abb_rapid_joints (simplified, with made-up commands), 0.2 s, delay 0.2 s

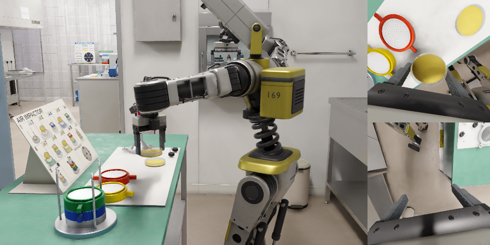R joints 135 71 -100 111 -63 115 -83, 330 -330 372, 0 0 -100, 79 61 0, 110. L joints 74 80 -82 134 -97 86 31, 305 292 123, 0 0 -100, -39 -92 0, 85. Torso joints 467. Base. Camera -503 1298 496, 54 -82 -21, -84 -55 -1
T_ROB_R: MoveAbsJ [135.5,71.0,-100.1,110.7,-63.2,115.0,-83.1], v10, fine, tool0;
T_ROB_R: g_MoveTo 110.0;
T_ROB_L: MoveAbsJ [73.8,79.9,-81.9,133.6,-97.3,86.4,30.8], v10, fine, tool0;
T_ROB_L: g_MoveTo 84.6;
Set_torso [467.0];
Set_base [0.0,0.0,0.0];

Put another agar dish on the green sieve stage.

T_ROB_L: MoveAbsJ [75.8,96.3,-76.7,127.8,-89.3,88.8,8.7], v400, fine, tool0;
T_ROB_L: g_MoveTo 81.4;
Set_base [0.2,0.0,0.0];
